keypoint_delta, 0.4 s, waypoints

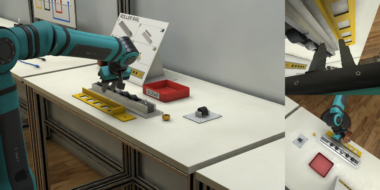R -145 532 1750, -32 76 56, -87 0 -49, 26. Camera 602, -1 31 95, 100 3 0

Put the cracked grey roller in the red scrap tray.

R463470520614500491574500549
